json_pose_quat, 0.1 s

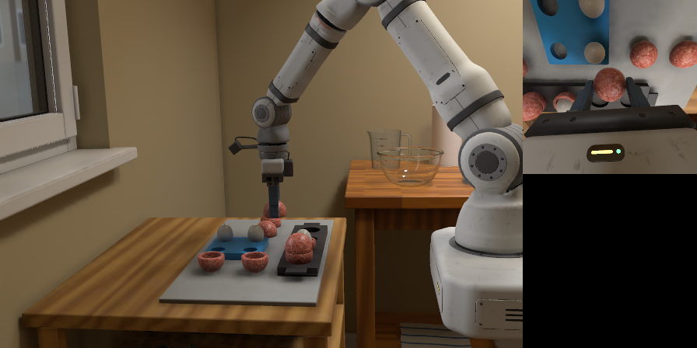R 506 -237 94, 1 -1 -100, 11 -99 1, 52. Base. Camera 267 1190 440, 18 -97 -18, -98 -18 -4
{"arm": {"position": [0.506, -0.237, 0.094], "rotation": [0.007, 0.998, 0.057, 0.005], "gripper": 0.052}, "base": [0.000, 0.000, 0.000]}

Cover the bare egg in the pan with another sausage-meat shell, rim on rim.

{"arm": {"position": [0.474, -0.193, 0.099], "rotation": [0.003, 0.997, 0.072, 0.003], "gripper": 0.051}}
